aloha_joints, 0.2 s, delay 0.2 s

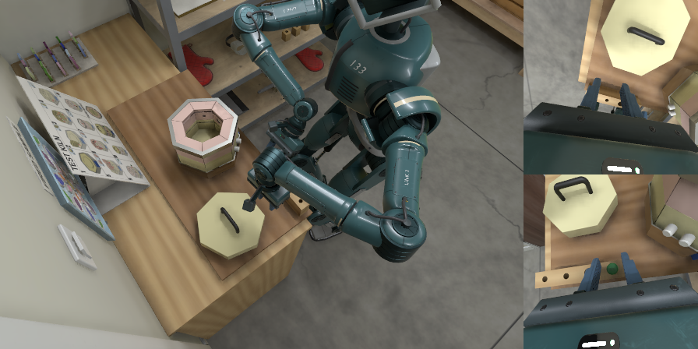R joints 93 -2 -113 117 -140 75 -73, 355 114 908, 57 30 -77, 46 -89 0, 37. L joints 112 63 -111 117 -82 85 -99, 401 278 991, 0 0 -100, 51 -86 0, 36. Torso joints 399. Base. Camera 509 635 1872, -11 -44 -89, -98 21 2
[1.953, 1.105, -1.941, 2.034, -1.431, 1.475, -1.720, 0.32, 1.624, -0.043, -1.975, 2.039, -2.441, 1.309, -1.282, 0.34, 0.399, 0.000, 0.000, 0.000]

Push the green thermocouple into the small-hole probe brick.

[1.953, 1.105, -1.941, 2.034, -1.431, 1.475, -1.720, 0.32, 1.586, -0.055, -2.015, 2.015, -2.493, 1.300, -1.256, 0.34, 0.399, 0.000, 0.000, 0.000]
